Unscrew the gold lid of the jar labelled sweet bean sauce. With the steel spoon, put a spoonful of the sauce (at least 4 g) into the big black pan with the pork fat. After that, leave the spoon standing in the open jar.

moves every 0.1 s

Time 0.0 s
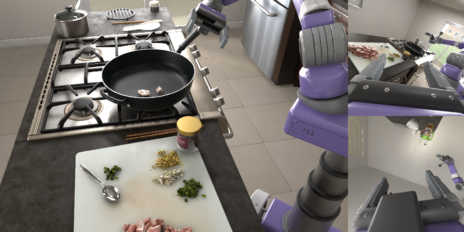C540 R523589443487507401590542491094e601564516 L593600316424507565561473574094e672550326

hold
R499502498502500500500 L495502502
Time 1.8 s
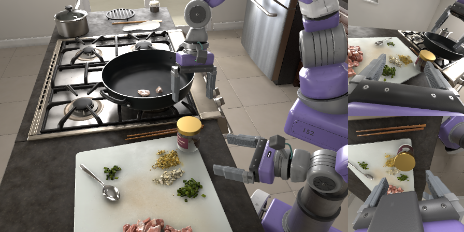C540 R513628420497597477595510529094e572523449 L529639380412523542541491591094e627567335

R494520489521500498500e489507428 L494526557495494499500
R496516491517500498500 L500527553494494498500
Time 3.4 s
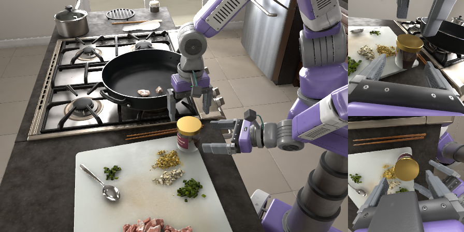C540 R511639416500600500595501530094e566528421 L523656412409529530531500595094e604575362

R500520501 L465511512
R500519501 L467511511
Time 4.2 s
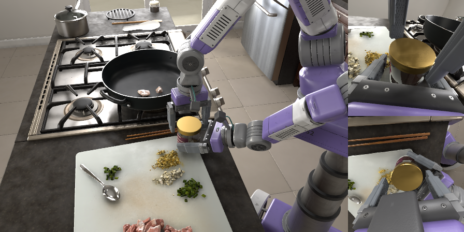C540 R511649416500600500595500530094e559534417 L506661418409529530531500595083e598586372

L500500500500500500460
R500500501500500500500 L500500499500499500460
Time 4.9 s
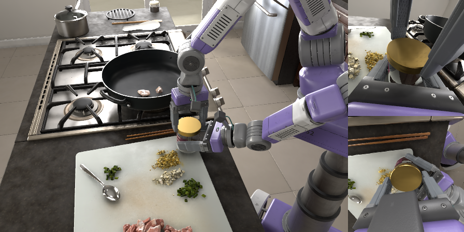C540 R511649416500600500595500531077e560534418 L506661418409529530531500595075e598586372

R500500501500474500500
R500500500500460500500
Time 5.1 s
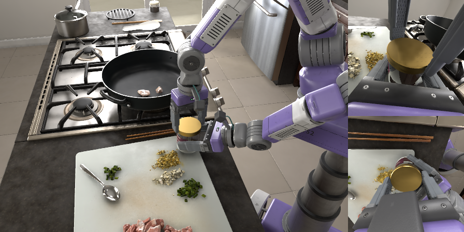C540 R511649416500600500588500547076e559533420 L506661417409529529530500595075e598586372

R501500500501450500490
R501500500501445500490
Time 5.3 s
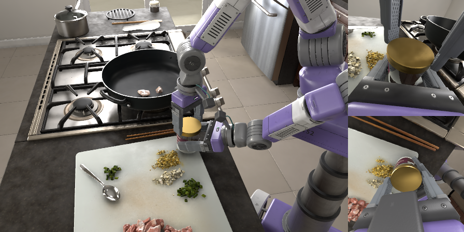C540 R511649416499600500566500575075e558533423 L506661417409529528530500596075e598586372

R501500500500445499490
R501500500500445499500
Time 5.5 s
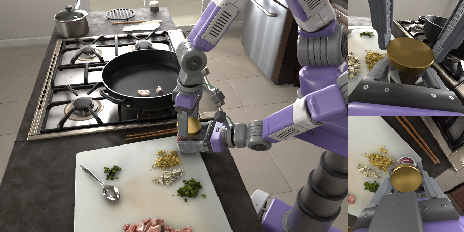C540 R511649416500600500529500596075e557532427 L506661418409529530531500595075e598586372

R501500500500446500500
R501500500500447500500
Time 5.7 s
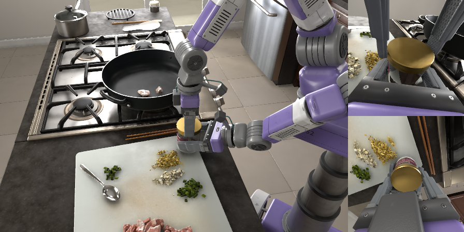C540 R511649416500600500488500599075e556532430 L506661418409529530531500595075e598586372

R501500501501447500500
R501500501501447500500
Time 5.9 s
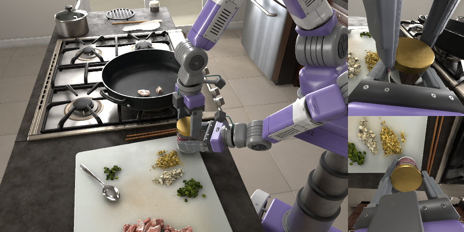C540 R511649416500600500459500591075e556532433 L506661418409529530531500595075e598586372

R501500501501447500500
R500500501501447500500
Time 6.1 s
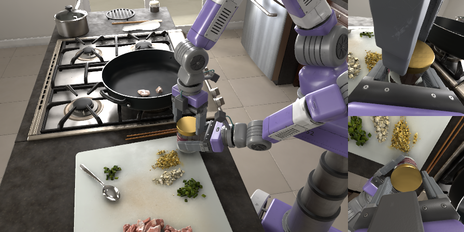C540 R511649416500600500419500559075e555533435 L506661418409529530531500595075e598586372

R500500502501447500500
R500500502500447500500
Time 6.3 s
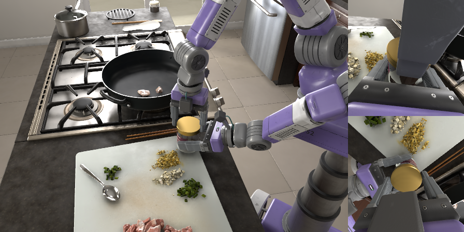C540 R511649416500600500405500532075e554533438 L506661418409529530531500595075e598586372

R500500502500446500500
R500500501501446500500
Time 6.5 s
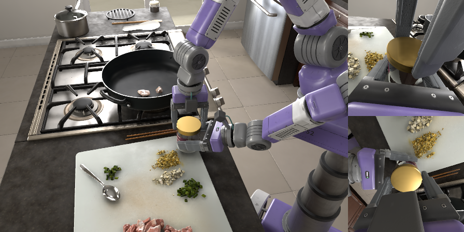C540 R511649416500600499402500481075e554533440 L506661418409530530531500595075e598586372

R499500501501448500500
R499499501500452500500
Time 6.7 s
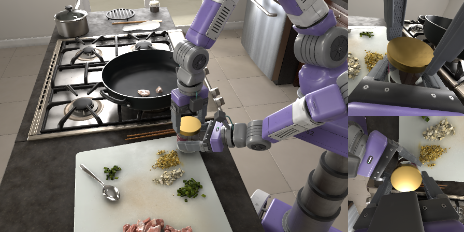C540 R511649416500600500417500444075e553534441 L506661418409529530531500595075e598586372

R499498501500460500500
R499497501500476501500
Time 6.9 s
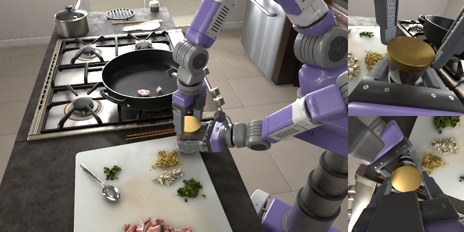C540 R511648416500600500439500421075e553534443 L506661418409529530531500595075e598586372

R499497501500490501500
R500498500500497500500
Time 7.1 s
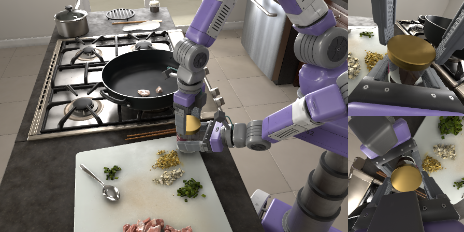C540 R511648416500600500445500416075e553534443 L506661418409529530531500595075e598586372

hold
hold
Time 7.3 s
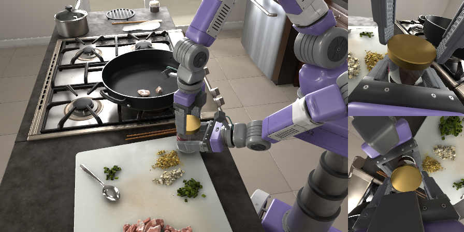C540 R511647416500600500446500416075e553534444 L506661418409529530531500595075e598586372

R500499500500501500500
R500496500500506500500
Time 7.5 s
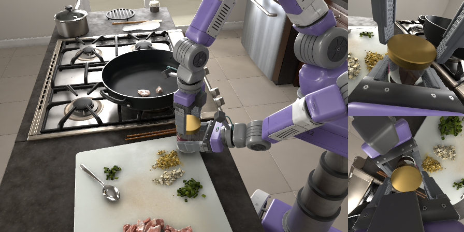C540 R511647416500600500445500416075e553534444 L506661418409529530531500595075e598586372

R499492500500513500500
R495489499500524500500
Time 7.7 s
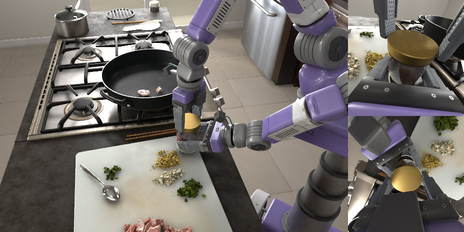C540 R510645416500600500435500424075e554533444 L506661418409529530531500595075e598586372

R491488497500534500500
R484491495500543500500
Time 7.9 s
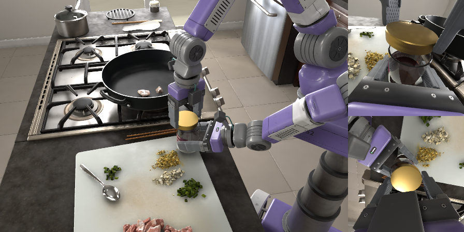C540 R508642415500600500415500447075e555532443 L506661418409529530531500595075e598586372

R478496493500549500500
R474501491500551500500
